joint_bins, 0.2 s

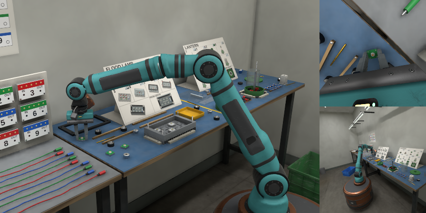R joints -38 26 80 0 74 77, 729 514 16, 0 0 -100, 63 78 0, 27. Base. Camera -509 1401 730, 62 -70 -36, -75 -66 1

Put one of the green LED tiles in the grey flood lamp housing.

128 126 122 128 136 127 0 128 128 128
